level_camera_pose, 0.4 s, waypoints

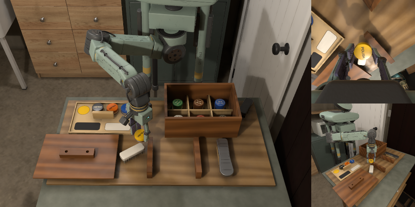R -63 990 793, 0 100 -1, 69 -1 -72, 47. Base. Camera 1097, -1 72 69, 100 1 0
R484748448500600499569499428047 B500500500

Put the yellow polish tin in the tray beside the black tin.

R455747470500600500569500428038
